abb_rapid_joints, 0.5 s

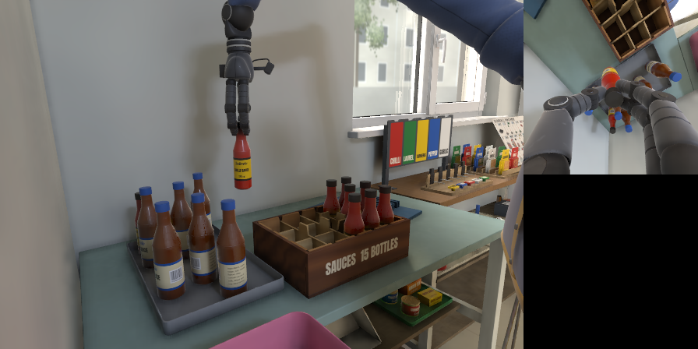R joints 134 22 -119 104 -70 36 53, 730 -59 343, 2 1 -100, -43 90 0, 13, tips 0 -17 175, 15 17 177, -15 19 177. Torso joints 573. Base. Camera 261 600 387, 52 -83 -21, -85 -52 -4
MoveAbsJ [134.1,22.1,-118.7,103.7,-69.7,35.6,52.9], vmax, fine, tool0;
g_MoveTo 12.9;
Set_thumb [0.0,-17.4,174.7];
Set_index [15.2,16.9,176.7];
Set_middle [-15.2,19.0,177.1];
Set_torso [572.5];
Set_base [0.0,0.0,0.0];

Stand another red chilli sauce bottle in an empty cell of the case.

MoveAbsJ [137.1,31.7,-114.5,122.3,-69.4,33.6,68.9], vmax, fine, tool0;
g_MoveTo 0.0;
Set_thumb [0.0,4.7,163.9];
Set_index [15.2,-0.1,169.8];
Set_middle [-15.2,-1.3,168.7];
